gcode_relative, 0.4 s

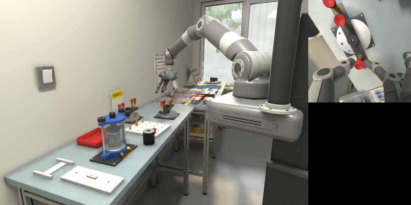R 704 -311 1004, 2 1 -100, 99 -12 2, 20, tips 0 -23 176, 30 111 167, 0 20 178, -30 110 168. Base. Camera -173 772 1257, 67 -71 -22, -73 -69 -3

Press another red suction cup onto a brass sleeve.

G91 G1 X1.8 Y-1.7 Z-7.1 A0.0 B0.0 C0.0 S5.1
